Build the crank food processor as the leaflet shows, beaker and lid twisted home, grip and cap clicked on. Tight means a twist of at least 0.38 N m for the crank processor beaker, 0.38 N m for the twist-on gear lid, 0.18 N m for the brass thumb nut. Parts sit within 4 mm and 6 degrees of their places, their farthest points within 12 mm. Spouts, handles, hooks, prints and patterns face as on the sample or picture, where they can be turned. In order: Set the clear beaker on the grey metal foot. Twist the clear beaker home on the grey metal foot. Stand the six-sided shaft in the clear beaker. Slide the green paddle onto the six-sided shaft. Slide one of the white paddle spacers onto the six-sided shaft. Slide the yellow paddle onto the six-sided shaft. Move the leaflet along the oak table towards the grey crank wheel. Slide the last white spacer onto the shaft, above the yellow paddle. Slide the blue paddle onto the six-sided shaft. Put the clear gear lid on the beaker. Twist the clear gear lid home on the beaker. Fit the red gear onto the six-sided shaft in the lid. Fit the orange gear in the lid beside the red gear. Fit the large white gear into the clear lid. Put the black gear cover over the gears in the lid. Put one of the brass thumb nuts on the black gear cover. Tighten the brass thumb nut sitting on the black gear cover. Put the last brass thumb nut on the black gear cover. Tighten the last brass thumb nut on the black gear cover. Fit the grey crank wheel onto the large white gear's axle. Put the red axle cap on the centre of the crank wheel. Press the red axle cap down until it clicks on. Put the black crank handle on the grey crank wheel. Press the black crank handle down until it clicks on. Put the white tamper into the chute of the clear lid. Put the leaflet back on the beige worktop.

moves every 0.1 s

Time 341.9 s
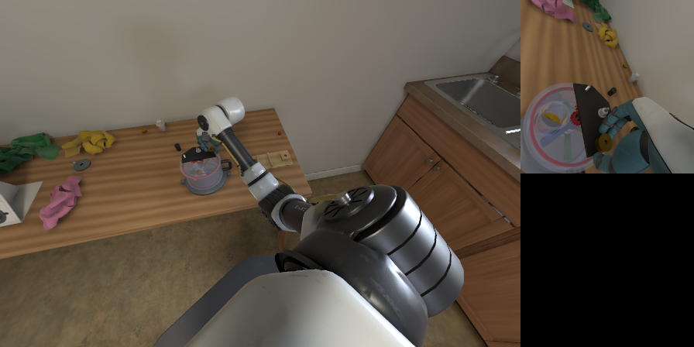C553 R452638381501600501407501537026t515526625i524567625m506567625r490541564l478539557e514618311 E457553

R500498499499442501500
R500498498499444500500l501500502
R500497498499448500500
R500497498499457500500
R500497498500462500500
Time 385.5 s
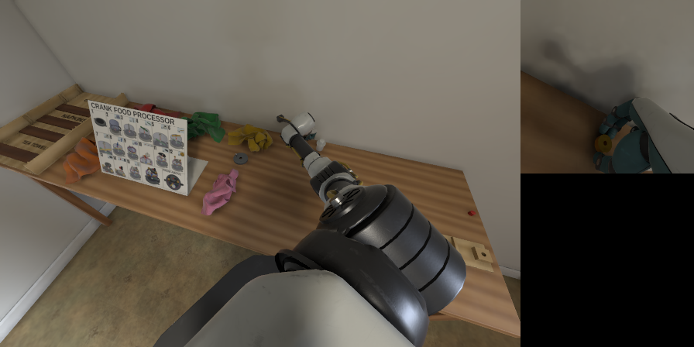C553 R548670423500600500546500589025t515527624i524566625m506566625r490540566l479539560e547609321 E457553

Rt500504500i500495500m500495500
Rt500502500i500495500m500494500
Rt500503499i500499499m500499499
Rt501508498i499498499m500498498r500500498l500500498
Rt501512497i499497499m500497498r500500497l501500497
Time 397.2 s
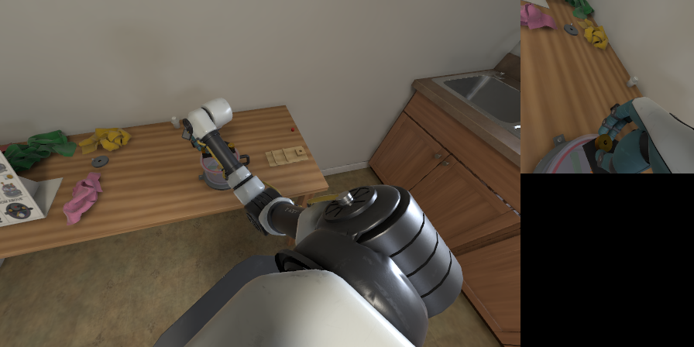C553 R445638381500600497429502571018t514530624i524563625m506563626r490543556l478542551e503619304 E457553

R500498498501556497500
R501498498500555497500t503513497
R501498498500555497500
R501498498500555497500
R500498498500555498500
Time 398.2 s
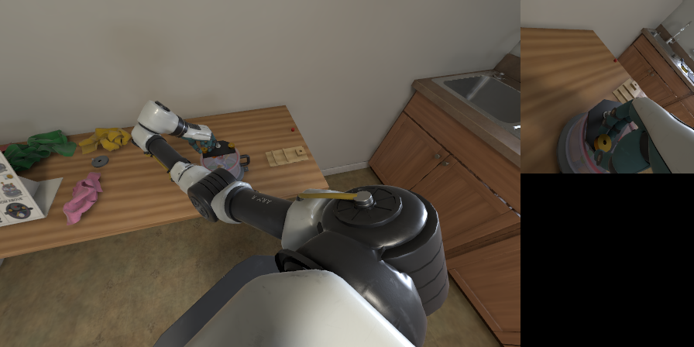C553 R446638381500600498587501550018t515530624i524563625m506562625r490543556l478542551e474595306 E457553

R501498498500511500500
hold
hold
R501498498500484501500t501511497i499493498m500496498
R501498498500468501500t500504499i500497499m500498499
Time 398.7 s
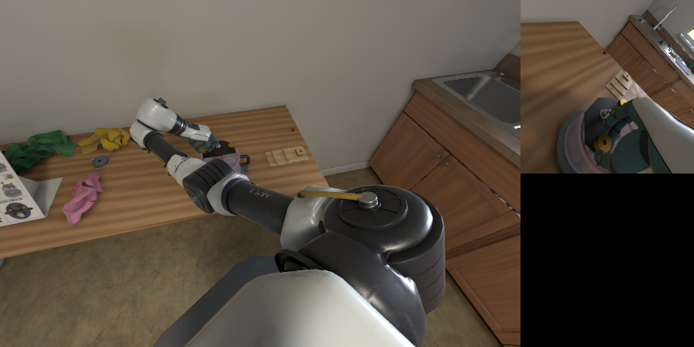C553 R446638381500600497588501547018t516530624i524563625m506562625r490543556l478542551e474594307 E457553

R501498498500458501500t500499500i500501500m500501500
R500498498500452501500t499497500i500503500m500504500
R500498498500447501500t499497500i500503500m500505500
R500499498500445502500i500502500
R500499499500445502500m500503500
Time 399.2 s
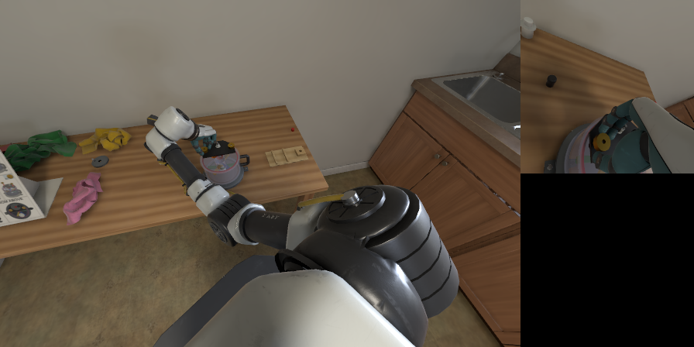C553 R446638381500600496523504597025t516526625i524567625m506567625r490543556l478542551e485614297 E457553

R500498499501445502500m500501500r500500503l500499501
R500498499501445502500
R500498499500445501500r500500503l501497503
R500498498500446501500r500498504l501498505
R499498498500445502500r500499504l501499505
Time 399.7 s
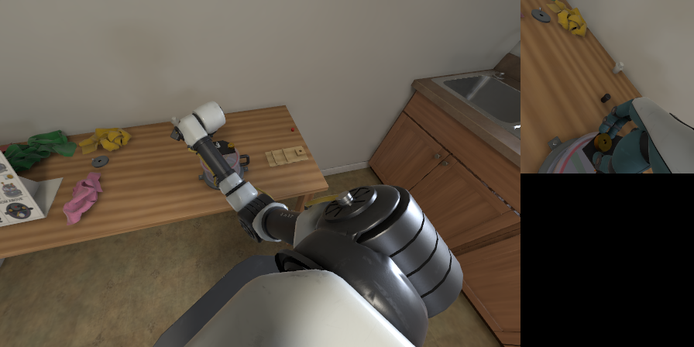C553 R445638381501600497433503574027t515526625i524567625m506568625r490542560l478539554e501619303 E457553

R500498498499445502500r500497504l500500503
R500498499499445502500i499500500r500498503l500500502
R500498499499446502500r500499503l500500502
R500498499499446502500
R500497498499451502500l501500502
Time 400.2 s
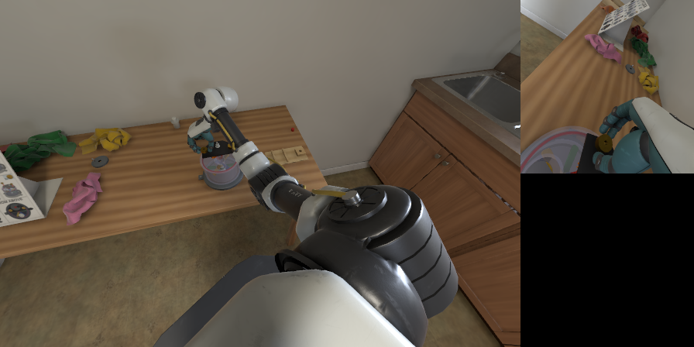C553 R445638381501600497401500487027t515526625i523567625m506568625r490540565l478539558e505607320 E457553

R500497498500460502500
R500498498500470501500
R501498498500475500500
R501497498500476500500
R501497498500483500500
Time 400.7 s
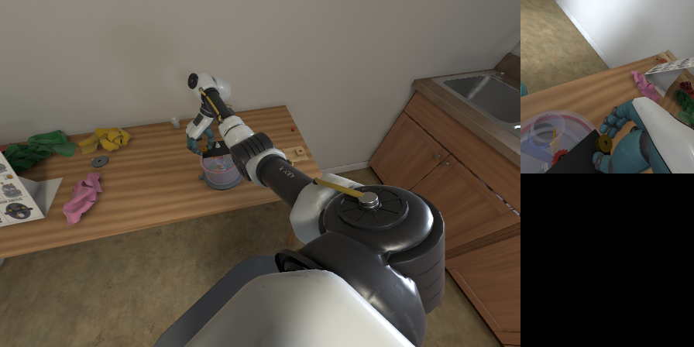C553 R445638381500600497424498435027t515526625i523567625m506568625r490540566l479539560e494588329 E457553

hold
hold
hold
hold
R500499498502501500500t500504500i500497500m500497500
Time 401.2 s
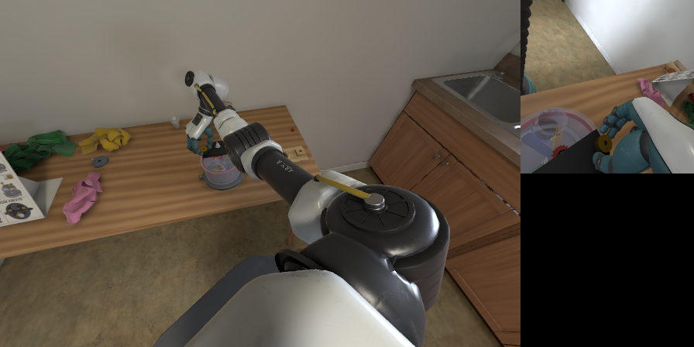C553 R446637381500600497428498431027t515526625i523567625m506568625r490540566l479539560e493584330 E457553

R499499498503503500500t500506500i500495500m500495500
R500499497502504500500m500495500
R500498497501507500500t499500500i501500500m500495500
R501499498500518500500t500503499i500499500m500499500
R501499498500529500500t501509498i500496499m500498499r500500499l500500499
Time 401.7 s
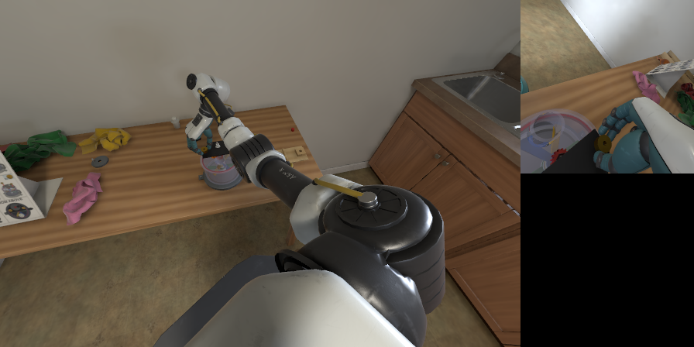C553 R445638381501600500419500441021t514528625i524564626m506563626r490540566l479539560e497593327 E457553

R501498498500536500500t502514496i499494498m500496497r500500497l500500497
R500498498500542500500t503516496i499493498m500493497
R500498498501549500500r500500497l501500497
R499498497501552500500i499493498r500500497l501501498
R499498498501554500500t504514496i498492498m499492497l501501498
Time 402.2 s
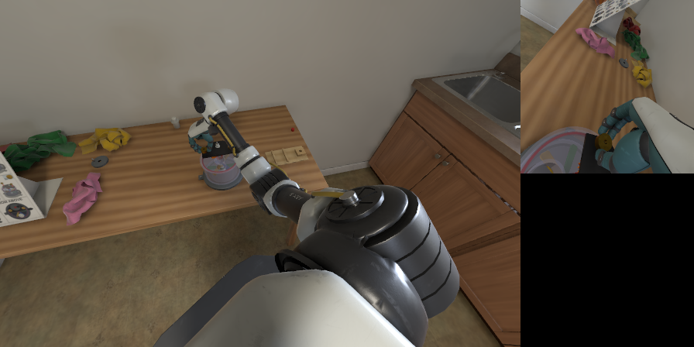C553 R445638381501600500401501514018t514531624i524564625m507564625r490540562l479540556e508613315 E457553

R499498498500554500500r500500497l500500498
R499498498501554500500
R499498499501554500500r500501497l500500498
R499498499501554499500
R500498499500554499500
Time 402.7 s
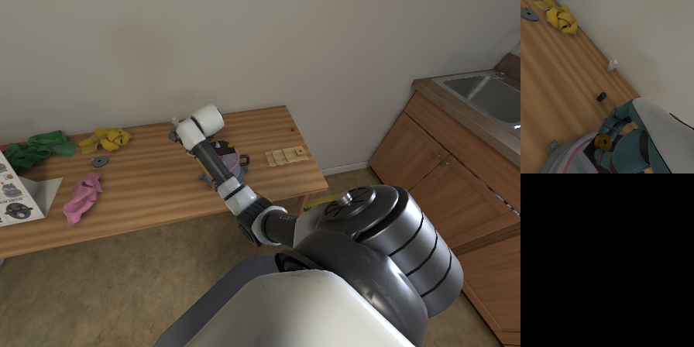C553 R445638381499600499454500589017t515531624i523564626m506563625r490541558l479540553e497620298 E457553

R499498499500554499500r500501498l500501498
R499498499501554499500
R499498498501554499500
R500498499500554499500m500494498r499502499l500501500
R500498499500553499500
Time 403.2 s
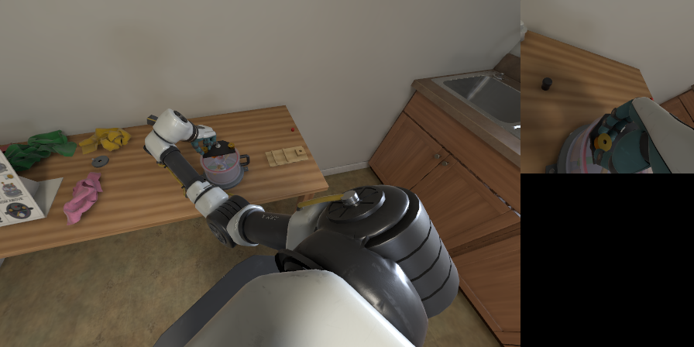C553 R446638381499600500546501589017t516530625i523564626m506562625r490542556l478541551e482611298 E457553

R500498499500549499500
R500498499500545499500
R501497499500534500500
R501497499500519500500
hold
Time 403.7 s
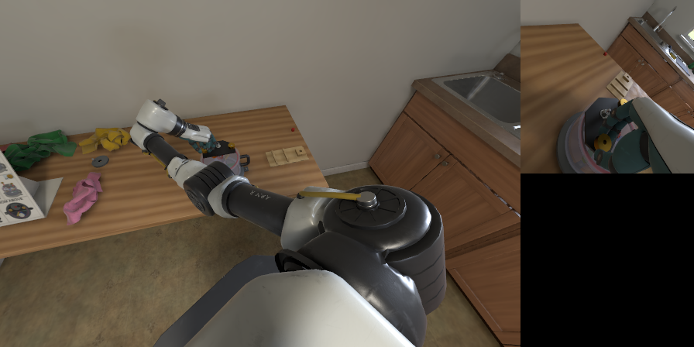C553 R446638381500600500591500541017t515530625i523563626m506562625r489543556l478542551e473593308 E457553

hold
hold
R500498499500483500500t501508498i500496499m500497499
R500498499500466500500t500501500i500499500m500499500
R500498498501456501500t500498500i500502500m500502500
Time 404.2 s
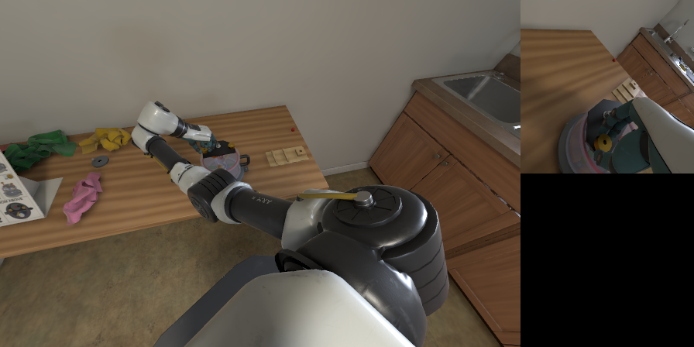C553 R446638381500600499580500560019t516529625i524564626m506562625r489543556l478542551e476600304 E457553

R500498498501451501500t500496500i500504500m500504500
R500499498500447500500i500504500m500505500
R500499499500445500500m500503500
R500498499501445500500m500502500r500499502l500500501
R500498498501445500500r500498504l501498503
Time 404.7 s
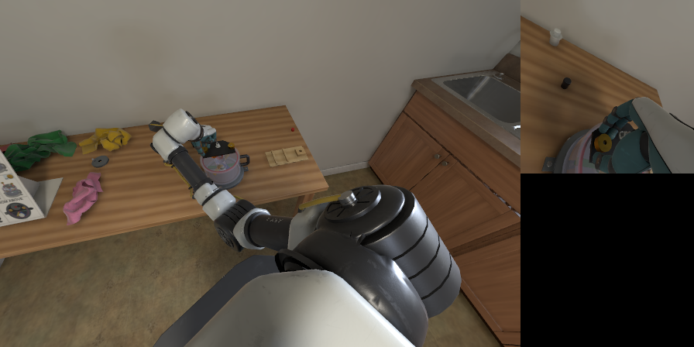C553 R445638381500600499501501600027t516526625i524568626m506567626r490543556l478542551e489617295 E457553

R500498498500445500500i500499500r501497505l501498506
R500498499500446500500r500499506l500499503
R500499499500445500500t500501500l500500502
R500499498500445500500r500500504l500500502
R500498498499445500500r500500502
